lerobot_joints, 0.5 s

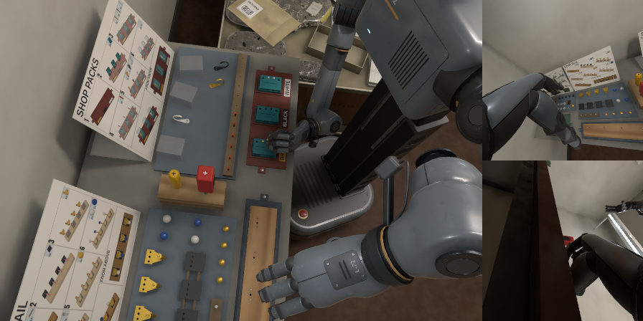R joints -14 16 -56 62 -132 -75 90, 334 -54 37, 89 -43 -14, 44 72 54, 0, tips 17 39 107, 24 49 109, 6 44 68, -13 41 61. L joints 21 87 13 124 84 -91 39, 500 348 558, 0 0 -100, -100 0 0, 96, tips 17 13 122, 29 -106 123, 6 -107 125, -18 -107 121. Torso joints 813. Base. Camera 628 347 1097, -17 -32 -93, -94 34 6
{"right_j1.pos": -13.5, "right_j2.pos": 15.6, "right_j3.pos": -56.3, "right_j4.pos": 61.7, "right_j5.pos": -131.5, "right_j6.pos": -75.5, "right_j7.pos": 90.0, "right_grip.pos": 0, "right_thumb_x.pos": 16.6, "right_thumb_y.pos": 39.0, "right_thumb_z.pos": 107.3, "right_index_x.pos": 24.1, "right_index_y.pos": 49.5, "right_index_z.pos": 109.1, "right_middle_x.pos": 5.6, "right_middle_y.pos": 43.8, "right_middle_z.pos": 68.4, "right_ring_x.pos": -13.3, "right_ring_y.pos": 41.1, "right_ring_z.pos": 60.6, "left_j1.pos": 21.2, "left_j2.pos": 87.1, "left_j3.pos": 13.5, "left_j4.pos": 124.0, "left_j5.pos": 83.6, "left_j6.pos": -90.5, "left_j7.pos": 38.8, "left_grip.pos": 100, "left_thumb_x.pos": 16.9, "left_thumb_y.pos": 12.6, "left_thumb_z.pos": 122.0, "left_index_x.pos": 29.1, "left_index_y.pos": -106.0, "left_index_z.pos": 123.5, "left_middle_x.pos": 5.6, "left_middle_y.pos": -106.9, "left_middle_z.pos": 124.6, "left_ring_x.pos": -18.0, "left_ring_y.pos": -107.0, "left_ring_z.pos": 121.0, "t1.pos": 812.9, "forward.pos": 0.0, "left.pos": 0.0, "turn_left.pos": 0.0}

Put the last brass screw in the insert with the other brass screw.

{"right_j1.pos": -13.8, "right_j2.pos": 16.2, "right_j3.pos": -56.4, "right_j4.pos": 62.6, "right_j5.pos": -131.3, "right_j6.pos": -75.2, "right_j7.pos": 89.7, "right_grip.pos": 0, "right_thumb_x.pos": 19.6, "right_thumb_y.pos": 42.0, "right_thumb_z.pos": 106.3, "right_index_x.pos": 24.2, "right_index_y.pos": 45.7, "right_index_z.pos": 106.6, "right_middle_x.pos": 5.6, "right_middle_y.pos": 43.9, "right_middle_z.pos": 68.1, "right_ring_x.pos": -13.4, "right_ring_y.pos": 41.1, "right_ring_z.pos": 60.7, "left_j1.pos": 21.2, "left_j2.pos": 87.1, "left_j3.pos": 13.5, "left_j4.pos": 124.0, "left_j5.pos": 83.6, "left_j6.pos": -90.5, "left_j7.pos": 38.8, "left_grip.pos": 100, "left_thumb_x.pos": 16.8, "left_thumb_y.pos": 12.6, "left_thumb_z.pos": 122.0, "left_index_x.pos": 29.1, "left_index_y.pos": -106.0, "left_index_z.pos": 123.5, "left_middle_x.pos": 5.6, "left_middle_y.pos": -106.9, "left_middle_z.pos": 124.6, "left_ring_x.pos": -18.0, "left_ring_y.pos": -107.0, "left_ring_z.pos": 121.0, "t1.pos": 812.8, "forward.pos": 0.0, "left.pos": 0.0, "turn_left.pos": 0.0}
